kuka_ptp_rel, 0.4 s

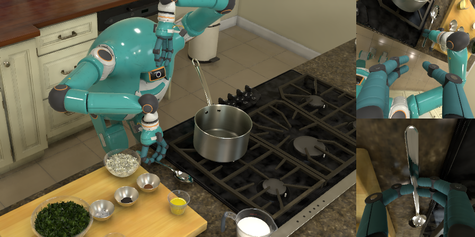R joints 90 85 -56 110 -89 85 130, 512 -307 920, 16 2 -99, -11 99 0, 5, tips 0 -12 127, 12 11 130, -12 10 130. L joints 155 32 -69 86 -63 86 28, 357 -157 1209, 23 -30 -92, 34 -86 37, 28, tips 0 23 146, 12 -22 147, -12 -22 147. Torso joints 404. Camera 1562 -1239 2108, -58 57 -58, 67 74 6

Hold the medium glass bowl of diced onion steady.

R: PTP_REL {A1 0.12, A2 0.06, A3 0.08, A4 -0.04, A5 0.13, A6 0.16, A7 -0.07}
R: GRIP(2.4)
R: SET_thumb({thumb_x 0.0, thumb_y -10.4, thumb_z 5.9})
R: SET_index({index_x 0.0, index_y 5.8, index_z 2.8})
R: SET_middle({middle_x 0.0, middle_y 5.7, middle_z 4.4})
